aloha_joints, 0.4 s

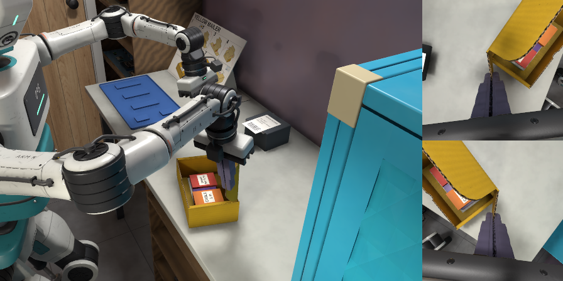R joints 106 35 -102 84 102 -76 2, 568 -155 164, 17 15 -97, 71 -70 2, 2. L joints 100 29 -94 83 96 -80 8, 564 111 164, 17 -14 -97, -71 -71 -2, 2. Torso joints 326. Base. Camera 372 -853 780, 17 81 -56, 98 -19 2
[1.751, 0.512, -1.635, 1.443, 1.673, -1.397, 0.143, 0.01, 1.848, 0.603, -1.785, 1.458, 1.779, -1.320, 0.033, 0.01, 0.326, 0.000, 0.000, 0.000]

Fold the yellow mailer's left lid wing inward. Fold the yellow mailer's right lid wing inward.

[1.787, 0.490, -1.683, 1.605, 1.538, -1.368, 0.767, 0.00, 1.907, 0.585, -1.851, 1.637, 1.641, -1.261, 0.678, 0.00, 0.326, 0.000, 0.000, 0.000]
